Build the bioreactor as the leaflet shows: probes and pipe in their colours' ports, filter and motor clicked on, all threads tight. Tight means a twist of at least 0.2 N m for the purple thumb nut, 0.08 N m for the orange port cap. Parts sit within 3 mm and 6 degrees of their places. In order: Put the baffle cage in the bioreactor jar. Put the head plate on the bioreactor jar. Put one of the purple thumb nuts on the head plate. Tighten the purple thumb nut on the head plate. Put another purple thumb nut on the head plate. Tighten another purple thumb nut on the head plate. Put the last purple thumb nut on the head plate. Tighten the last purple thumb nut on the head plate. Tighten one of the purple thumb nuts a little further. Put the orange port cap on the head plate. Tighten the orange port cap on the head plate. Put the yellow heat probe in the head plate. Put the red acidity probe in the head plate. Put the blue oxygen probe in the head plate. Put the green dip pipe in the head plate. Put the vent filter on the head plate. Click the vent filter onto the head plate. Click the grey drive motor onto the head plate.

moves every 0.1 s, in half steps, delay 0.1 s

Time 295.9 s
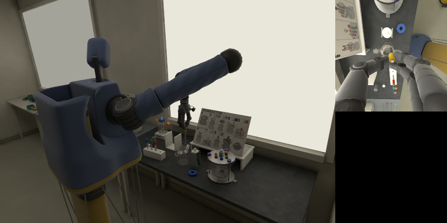C519 R524652613498600500435499424003t500484676i515514678m485506676e574530527

R588474441498508500500e514504397
R590476441498510500500e509508400
R590480439498510498500i500485494m500496499e506510404
R590482441498510498500e501506411
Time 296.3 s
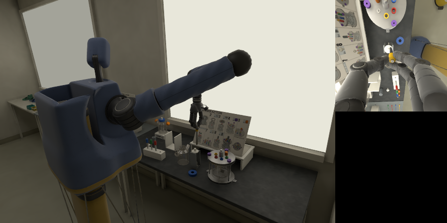C519 R544647600497600499430498429003t500484676i515514678m485506676e577530504

R586486442498508500500e489484424
R579490447498508500500e488484433
R567494456498508498500e496504445
R554504462498506498500e500514458
